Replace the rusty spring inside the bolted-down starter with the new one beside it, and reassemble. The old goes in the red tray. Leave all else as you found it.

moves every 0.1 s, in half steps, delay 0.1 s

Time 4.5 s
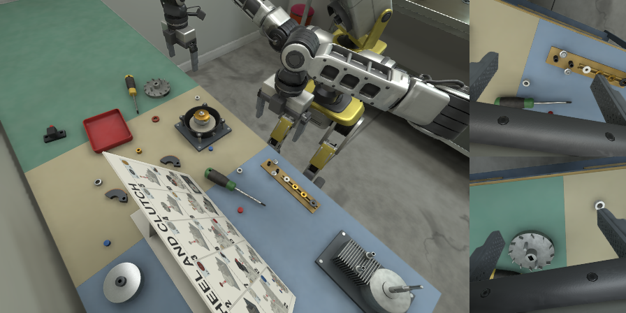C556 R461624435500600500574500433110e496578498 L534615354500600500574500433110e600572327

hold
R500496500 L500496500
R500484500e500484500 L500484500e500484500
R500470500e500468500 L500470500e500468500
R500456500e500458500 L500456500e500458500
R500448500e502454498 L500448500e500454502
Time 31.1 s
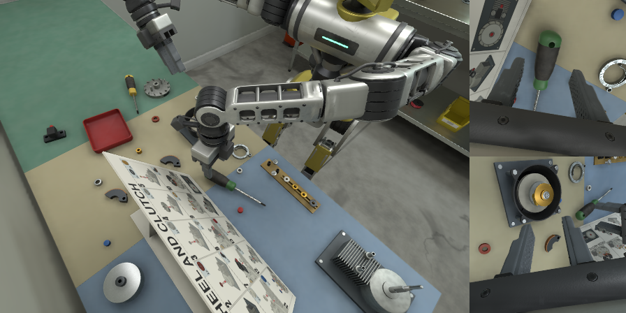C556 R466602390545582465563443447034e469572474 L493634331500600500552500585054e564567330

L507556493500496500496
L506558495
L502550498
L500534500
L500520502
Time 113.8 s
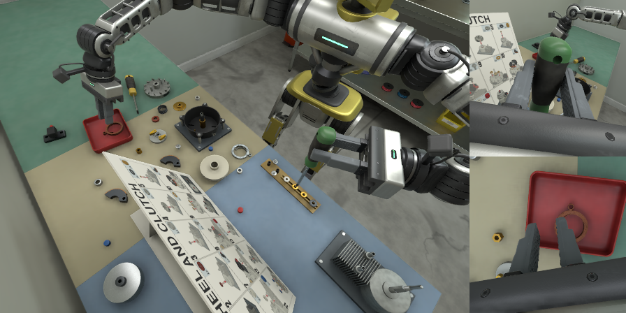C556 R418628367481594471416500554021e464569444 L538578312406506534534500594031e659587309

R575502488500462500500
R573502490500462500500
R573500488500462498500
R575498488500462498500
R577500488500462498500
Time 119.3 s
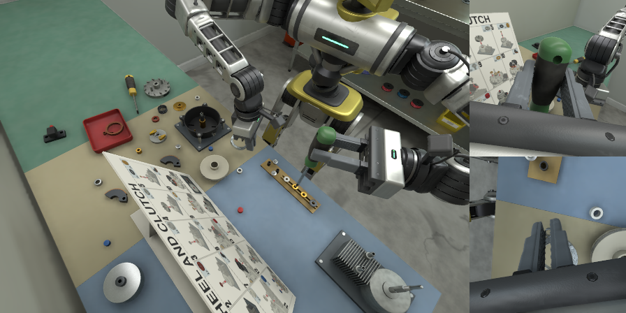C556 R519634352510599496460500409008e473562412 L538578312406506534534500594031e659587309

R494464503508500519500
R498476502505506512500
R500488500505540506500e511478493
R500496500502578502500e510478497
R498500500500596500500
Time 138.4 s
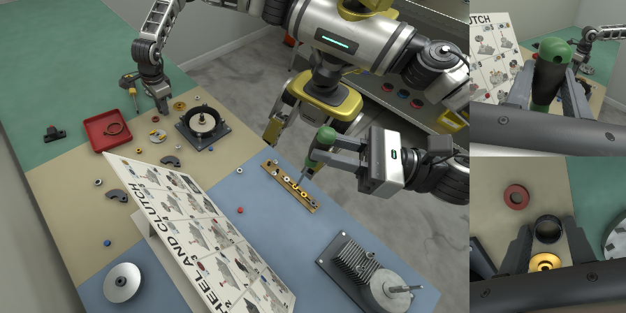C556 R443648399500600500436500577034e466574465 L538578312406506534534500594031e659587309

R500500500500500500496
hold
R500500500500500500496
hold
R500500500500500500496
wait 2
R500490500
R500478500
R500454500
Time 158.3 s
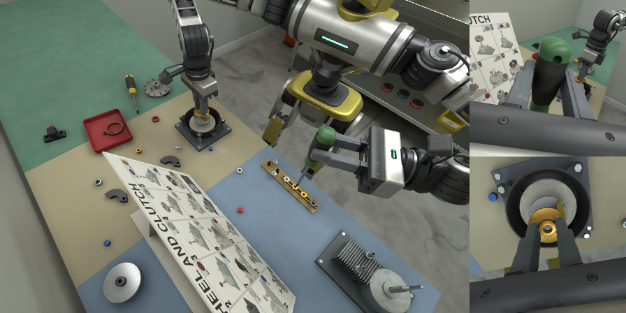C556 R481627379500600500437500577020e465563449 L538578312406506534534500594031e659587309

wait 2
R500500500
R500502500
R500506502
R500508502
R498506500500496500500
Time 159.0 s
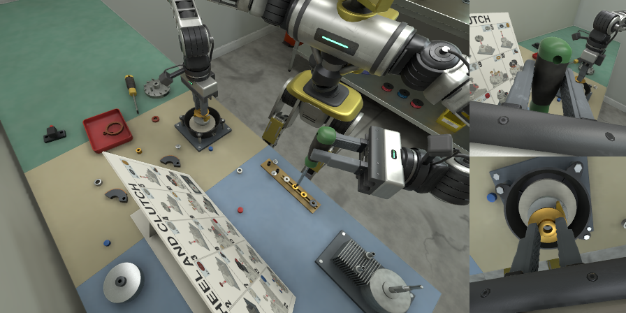C556 R481628379500600500437500577020e465564449 L538578312406506534534500594031e659587309

R500506500500484500500
R500504500500470500500e500498500
R500504500500464500500
R500504500500462498500
R500504500500462498500
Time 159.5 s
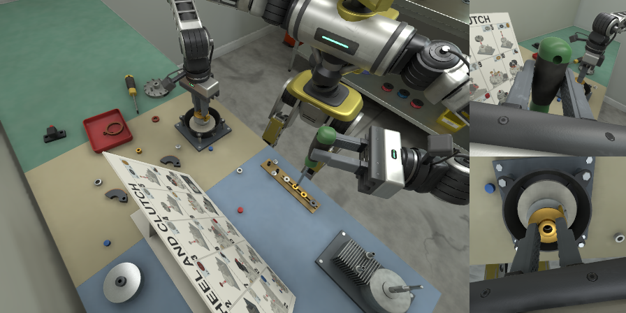C556 R480629379500600500419500559020e465564449 L538578312406506534534500594031e659587309

R500504500500466500500
R500504500500478502500
R500506500
R500506500
R500506500
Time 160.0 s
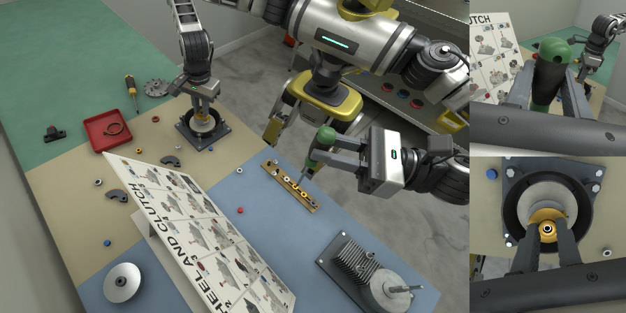C556 R480631379500600500410500544020e465565449 L538578312406506534534500594031e659587309

R500504500
hold
hold
R500500500
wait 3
R500500500500500500514
hold
hold
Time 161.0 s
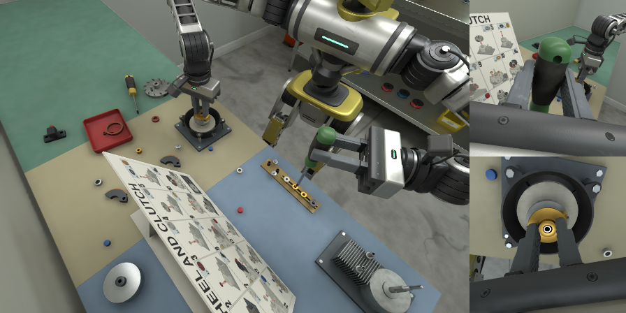C556 R480631379500600500410500544034e465565449 L538578312406506534534500594031e659587309

hold
R500496500
R500484500
R495472494500504500500
R484468482500510498500
R470474465500518498500
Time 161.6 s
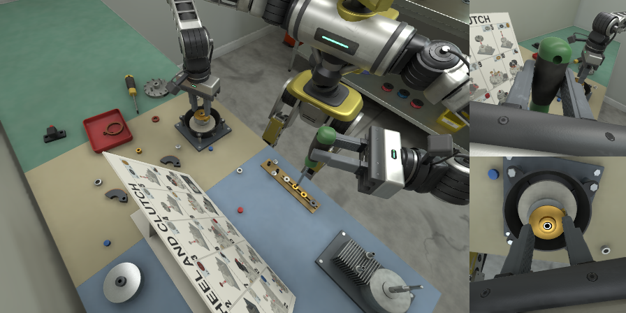C556 R480627378500600500411500546034e465564448 L538578312406506534534500594031e659587309

R456494446500528500500
R447514435500536500500
R443524432500538500500
R447528439500536500500
R461540454500526502500
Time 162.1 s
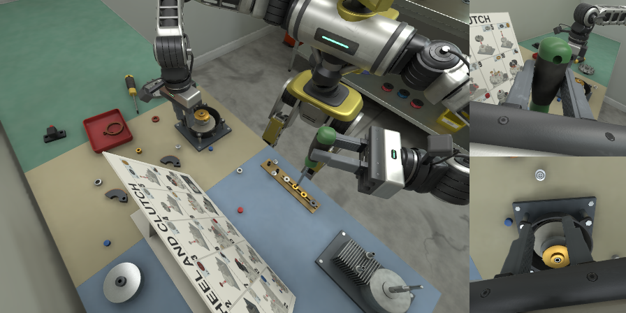C556 R467628363501600500428500569034e465565433 L538578312406506534534500594031e659587309

R475548470498516502503e504512465
R489542487498508502500e502510482
R498526496
R500514500
hold
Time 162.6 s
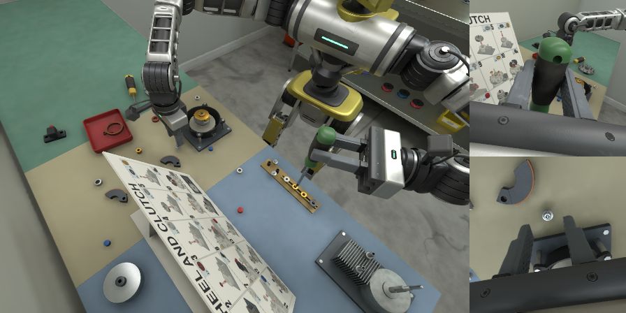C556 R463637358500600500436500577037e466568428 L538578312406506534534500594031e659587309

hold
hold
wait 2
R500510502
R500522502500502498496
R500532502
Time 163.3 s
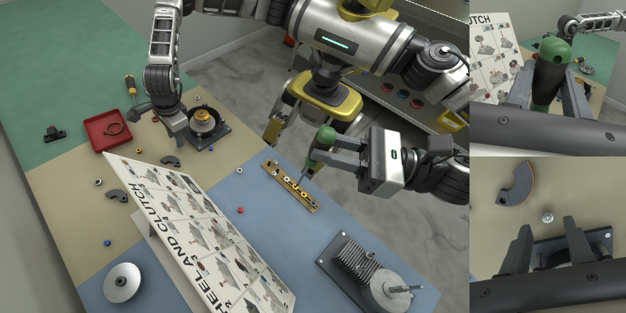C556 R463640358500600500436500577033e466569428 L538578312406506534534500594031e659587309

R500534500500500500496
R500528498
R500516500
R500506500
hold
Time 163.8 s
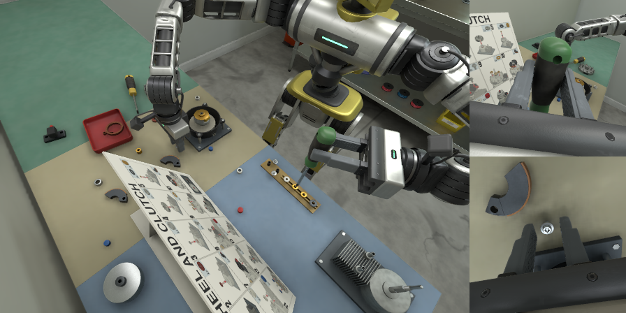C556 R463646358500600500436500577029e466572428 L538578312406506534534500594031e659587309

hold
R500500500500500500496
hold
hold
R500500500500500500496
hold
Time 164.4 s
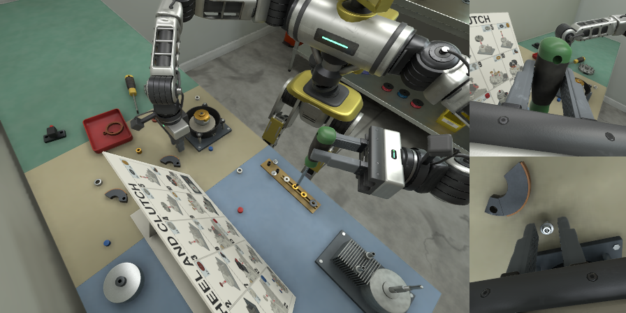C556 R463646358500600500436500577021e466572428 L538578312406506534534500594031e659587309

R500500500500500500496
hold
R500500500500500500496
hold
R500500500500500500496
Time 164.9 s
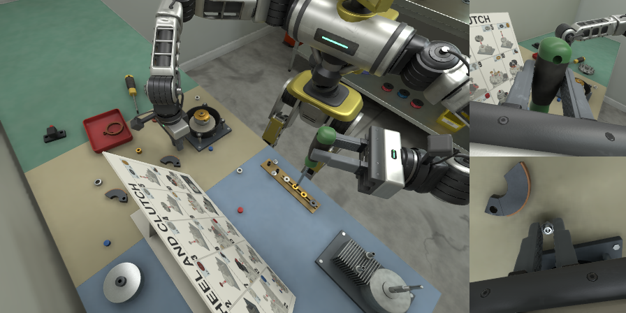C556 R463646358500600500436500577014e466572428 L538578312406506534534500594031e659587309

hold
R500500500500500500496
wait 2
R500490500
R500476500
R500452500
R500430500
R507422507500496500500
R514426517500490500500
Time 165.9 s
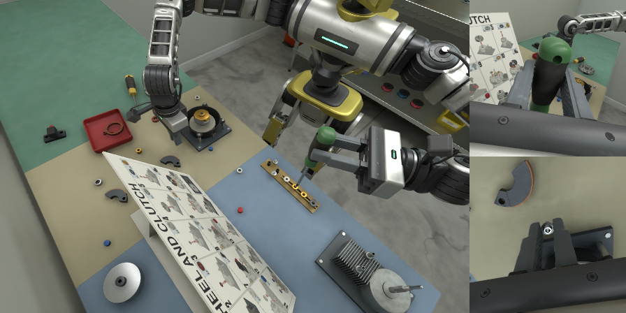C556 R463634358500600500436500577014e466566430 L538578312406506534534500594031e659587309

R527446531500480500500
R539466544502470500500
R544478554502464500500
R546484556500462498500e497490553
R546488556500462498500
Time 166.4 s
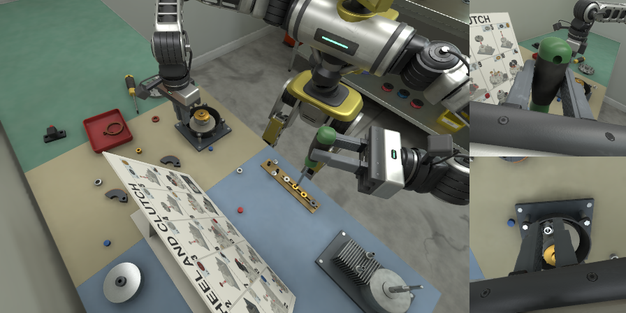C556 R473622370500600500417500556014e465562442 L538578312406506534534500594031e659587309

R546492552502464500500
R534504541502474500500
R521516526500484498500
R509522513500492498500
R502518504
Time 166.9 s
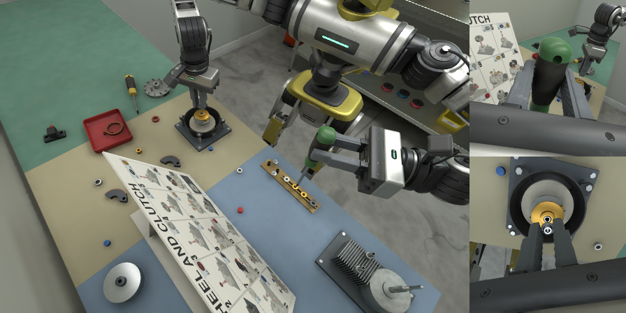C556 R480624379501600500407501538014e465563450 L538578312406506534534500594031e659587309

hold
R500502500
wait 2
R500500498
R500502498
R500506498
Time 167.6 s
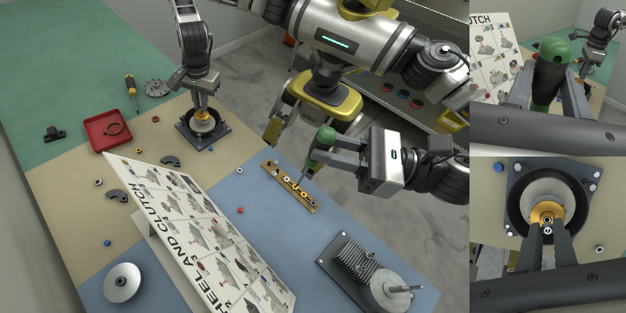C556 R480626379501600500407501537014e465564450 L538578312406506534534500594031e659587309

R500508500
R500508500
R500508500
R500510500
R500510500
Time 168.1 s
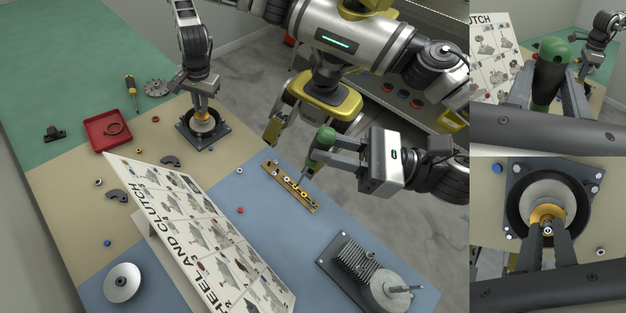C556 R480628379501600500407501537014e465565449 L538578312406506534534500594031e659587309

R500508500
R500508500
R500508500
hold
hold
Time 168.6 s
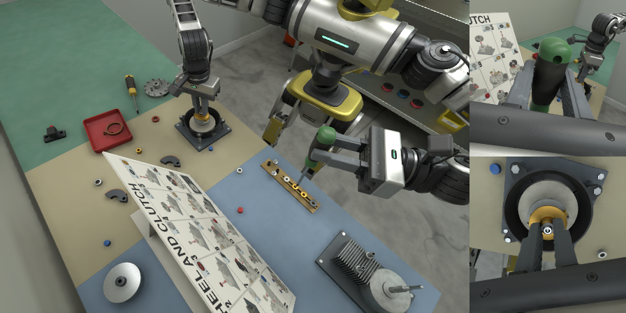C556 R481629379501600500407501537014e464565449 L538578312406506534534500594031e659587309

R500502500500540502500
R500502500500580502500e502492498
R500502500500598500500
R500502500500600500500
R500502500500600500500
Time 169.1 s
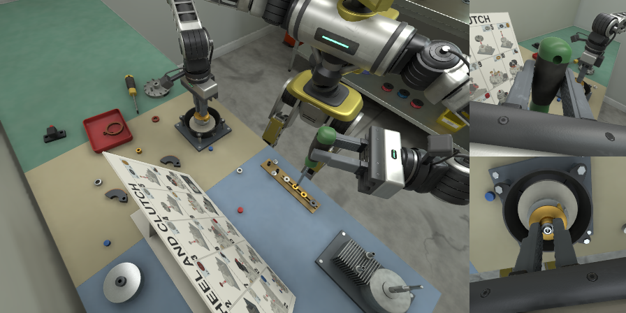C556 R481629379500600500448500585014e465564449 L538578312406506534534500594031e659587309

R500502500500600500500e502492498
R500502500500600500500
R500502500500598500500
R500502500500598500500
R500502500500600500500e502492498
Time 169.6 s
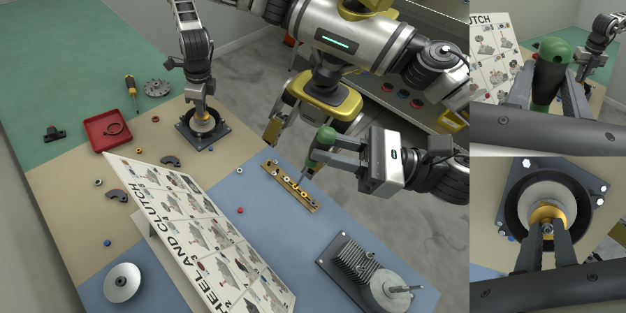C556 R481629379500600500535500594014e465563449 L538578312406506534534500594031e659587309

R498502500500600500500
R498502500500592500500
R500502500500558500500
R500502500500522500500
hold
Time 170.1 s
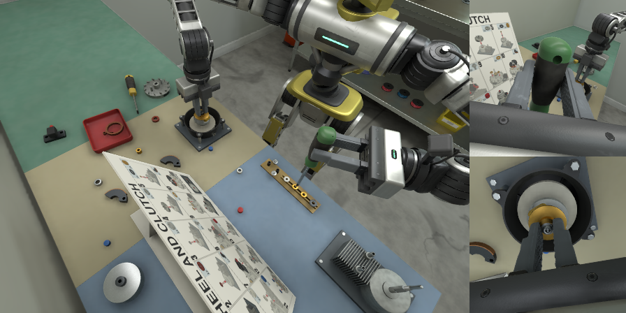C556 R481629379500600500584500555014e465562449 L538578312406506534534500594031e659587309

hold
R500502500500500500510
R500502500500500500505
hold
hold
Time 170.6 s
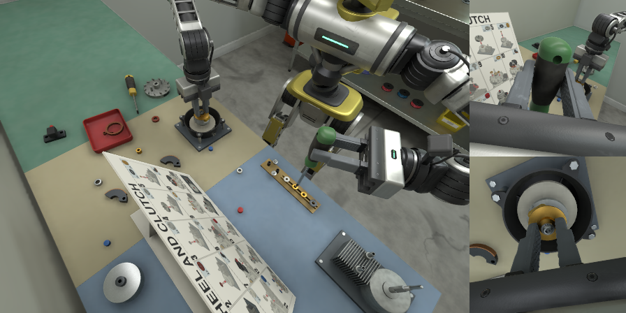C556 R480630379500600500584500555019e465562449 L538578312406506534534500594031e659587309

R500500500500492500500
R500498500500456500500
R498496500500416500500
R498496500500398500500e500500502
R500498500500394500500
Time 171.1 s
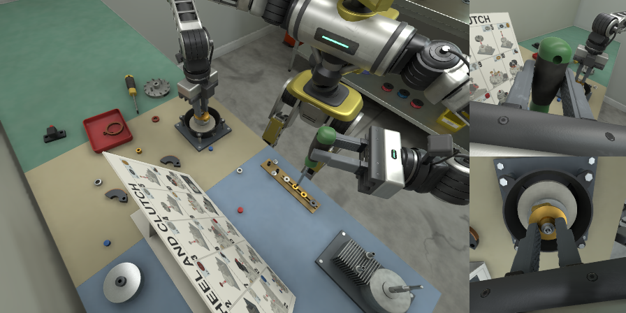C556 R480629379500600500547500588019e465563449 L538578312406506534534500594031e659587309

R502496500500392500500
R500496500500392500500
R500498500500394500500e500500500
R500500500500394500500
R500500500500394500500
